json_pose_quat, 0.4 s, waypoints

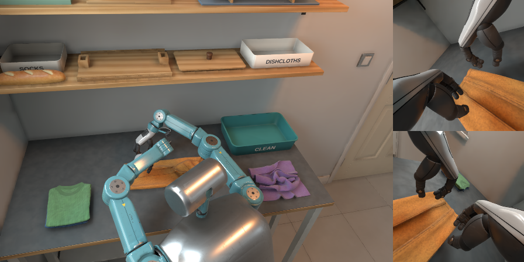R 714 -86 880, -5 2 -100, 26 97 0, 25, tips 15 26 125, 21 67 125, 4 67 125. L 617 -22 879, 3 -4 -100, -77 -64 0, 26, tips 15 -26 124, 21 -67 125, 4 -67 126. Base. Camera -239 453 1950, 56 -52 -64, -64 -77 7
{"right": {"position": [0.714, -0.086, 0.880], "rotation": [0.027, -0.129, -0.991, -0.005], "gripper": 0.025, "thumb": [0.015, 0.026, 0.125], "index": [0.021, 0.067, 0.125], "middle": [0.004, 0.067, 0.125]}, "left": {"position": [0.617, -0.022, 0.879], "rotation": [0.013, 0.904, -0.427, 0.022], "gripper": 0.026, "thumb": [0.015, -0.026, 0.124], "index": [0.021, -0.067, 0.125], "middle": [0.004, -0.067, 0.126]}, "base": [0.000, 0.000, 0.000]}

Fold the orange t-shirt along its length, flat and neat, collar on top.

{"right": {"position": [0.714, -0.086, 0.881], "rotation": [0.027, -0.129, -0.991, -0.004]}, "left": {"position": [0.617, -0.022, 0.880], "rotation": [0.014, 0.904, -0.427, 0.022], "gripper": 0.025, "middle": [0.004, -0.067, 0.125]}, "base": [0.023, 0.052, 0.060]}
